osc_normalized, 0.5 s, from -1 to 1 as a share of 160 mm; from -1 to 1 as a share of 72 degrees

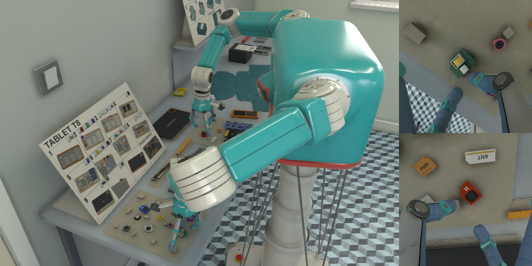R 369 -227 50, 0 0 -100, 92 38 0, 33, tips 0 -23 123, 97 0 108, 0 23 123, -97 0 108. L 342 283 29, -1 -1 -100, 95 -30 0, 14, tips 0 14 123, 95 0 110, 0 -13 123, -93 0 112. Base. Camera 195 958 837, 13 -81 -57, -99 -15 -1

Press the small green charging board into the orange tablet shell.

[0.000, 0.000, 0.000, 0.000, 0.000, 0.000, 0.47, 0.000, 0.000, 0.000, 0.000, 0.000, 0.000, 0.000, 0.000, 0.000, 0.000, 0.000, 0.000, 0.021, 0.085, -0.031, 0.000, 0.000, 0.000, 0.78, 0.000, 0.000, 0.000, 0.000, 0.000, 0.000, 0.000, 0.000, 0.000, 0.000, 0.000, 0.000, 0.000, 0.000, 0.000]
